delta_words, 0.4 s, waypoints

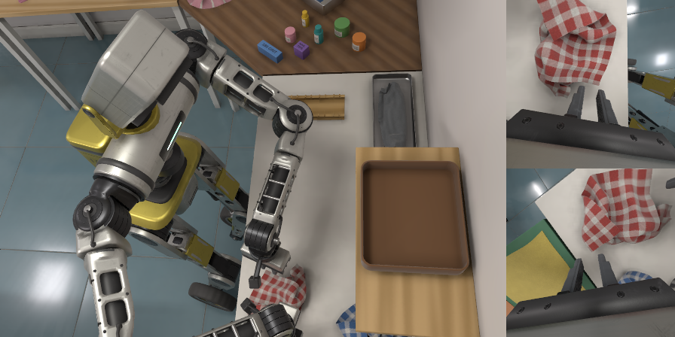R -121 1136 139, 0 100 0, 39 0 92, 28. L -160 1156 313, -4 100 -7, -89 0 46, 23. Base. Camera 1222, -15 88 46, 98 17 0

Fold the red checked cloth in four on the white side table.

R left 12 away 3 cw 17 L right 10 down 3 away 3 ccw 4 open 4
